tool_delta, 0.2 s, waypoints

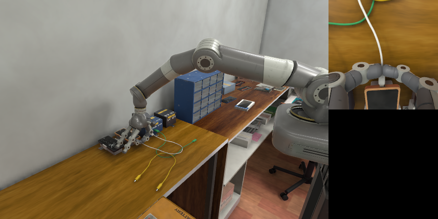R -131 625 953, -3 100 -7, -70 -7 -71, 0, tips 0 -13 159, 30 126 155, 0 6 161, -30 126 155. Base. Camera 661, 0 41 91, 100 1 0

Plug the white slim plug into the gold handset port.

R496500500500500500500t500509494i500500500m500486491r500500500 B500500500
